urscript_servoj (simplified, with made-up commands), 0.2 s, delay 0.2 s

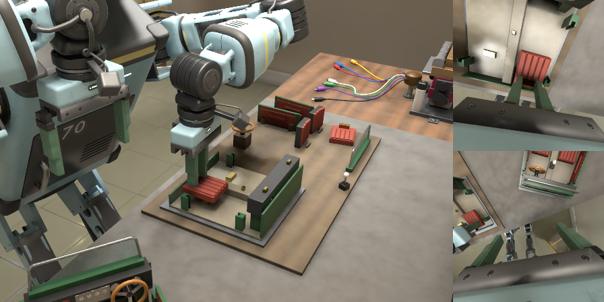R joints 153 45 -89 115 123 -101 74, 389 -188 237, 0 0 -100, 0 -100 0, 110. L joints 137 22 -97 117 -76 82 -76, 391 45 75, 0 0 -100, 20 -98 0, 25. Torso joints 378. Base. Camera 925 -559 609, -52 68 -51, 78 62 2
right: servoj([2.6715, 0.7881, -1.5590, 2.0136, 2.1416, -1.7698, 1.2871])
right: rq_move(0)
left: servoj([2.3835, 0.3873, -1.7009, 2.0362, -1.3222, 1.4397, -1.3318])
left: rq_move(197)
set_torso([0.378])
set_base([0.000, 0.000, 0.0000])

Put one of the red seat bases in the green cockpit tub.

left: servoj([2.3498, 0.3867, -1.7276, 2.0491, -1.3697, 1.4155, -1.3188])
left: rq_move(255)
